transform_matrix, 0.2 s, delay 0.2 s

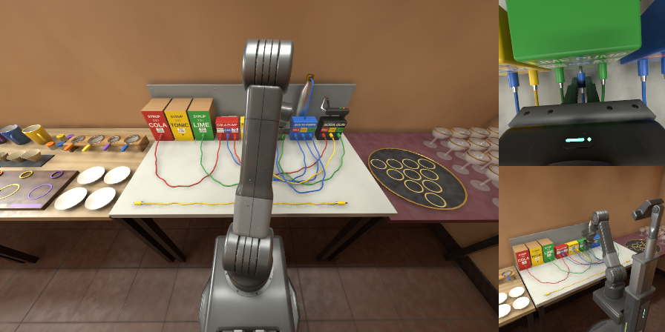R 668 -149 51, 43 0 -90, -1 -100 0, 14. Base. Head 0 46. Camera -87 -1 600, 70 0 -72, 0 -100 0
matrix: 0.903 -0.006 0.429 0.668 -0.007 -1.000 0.000 -0.149 0.429 -0.002 -0.903 0.051; gripper: 0.014
base: 0.000 0.000 0.000
head: -0.003 0.799

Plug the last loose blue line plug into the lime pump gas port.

matrix: 0.892 -0.007 0.451 0.686 -0.008 -1.000 0.000 -0.149 0.451 -0.004 -0.892 0.050; gripper: 0.000
